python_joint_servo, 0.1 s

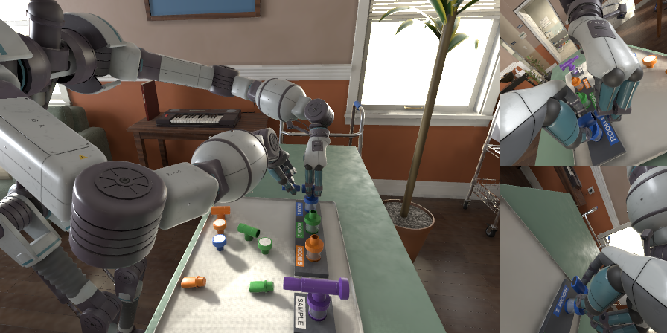R joints 90 27 -89 101 49 -37 -14, 710 146 116, 50 8 -87, 0 100 9, 9, tips 23 37 153, 25 77 155, 9 56 79. L joints 91 41 -81 78 110 -61 -64, 771 145 107, 0 -3 -100, -2 100 -3, 19, tips 22 -37 152, 30 -76 154, 5 -77 154. Torso joints 485. Base. Camera 702 -713 592, -14 89 -43, 99 14 -3
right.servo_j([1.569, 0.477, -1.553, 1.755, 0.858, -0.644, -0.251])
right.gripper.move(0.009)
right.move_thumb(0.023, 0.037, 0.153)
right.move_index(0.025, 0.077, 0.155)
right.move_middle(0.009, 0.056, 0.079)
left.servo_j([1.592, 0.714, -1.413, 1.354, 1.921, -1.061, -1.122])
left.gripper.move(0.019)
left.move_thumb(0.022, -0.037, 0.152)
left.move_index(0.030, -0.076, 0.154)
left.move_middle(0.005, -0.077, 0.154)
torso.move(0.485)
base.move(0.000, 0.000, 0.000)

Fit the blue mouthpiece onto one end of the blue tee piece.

right.servo_j([1.574, 0.474, -1.555, 1.743, 0.871, -0.638, -0.263])
right.gripper.move(0.000)
right.move_thumb(0.028, 0.064, 0.145)
right.move_index(0.028, 0.051, 0.145)
right.move_middle(0.009, 0.055, 0.079)
left.servo_j([1.590, 0.714, -1.412, 1.351, 1.923, -1.060, -1.126])
left.gripper.move(0.004)
left.move_thumb(0.024, -0.063, 0.144)
left.move_index(0.030, -0.059, 0.148)
left.move_middle(0.006, -0.068, 0.150)
